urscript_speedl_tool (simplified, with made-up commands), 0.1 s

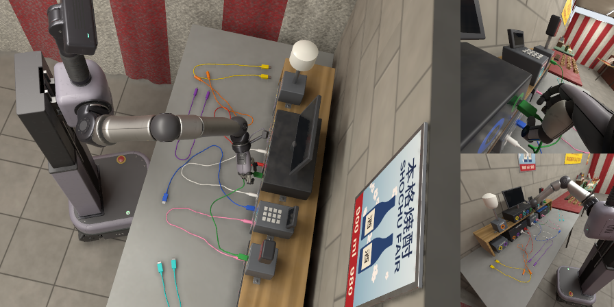R 199 1590 649, 47 87 -14, -22 -4 -97, 16, tips 14 19 90, 14 59 92, 5 36 63, -9 34 55. Base. Camera 1816, 6 91 42, 100 -7 0

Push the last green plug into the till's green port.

speedl(in_tool([0.000, 0.000, 0.000, 0.00, 0.00, 0.00]), a=5)
rq_move(202)
set_thumb([0.000, 0.000, 0.000])
set_index([0.000, 0.000, 0.000])
set_middle([0.000, 0.000, 0.000])
set_ring([0.000, 0.000, 0.000])
set_base([0.000, 0.000, 0.00])
